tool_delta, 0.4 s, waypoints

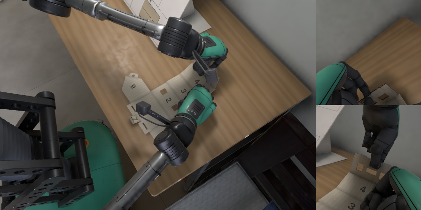R 76 647 331, 2 81 58, 68 -44 59, 0, tips 21 44 81, 18 43 122, 6 43 74, -10 40 66, -22 39 60. L 121 599 379, 2 100 1, -84 2 -54, 0, tips 18 -38 106, 19 -52 107, 7 -45 63, -10 -43 55, -22 -42 50. Base. Camera 659, -3 91 42, 100 3 0

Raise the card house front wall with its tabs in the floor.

R501492490501500500500t500500500i502492496m500500500r500499500l500500500 L501489510490500500500t501492496i501506496m500500500r500500500l501500500 B500500500
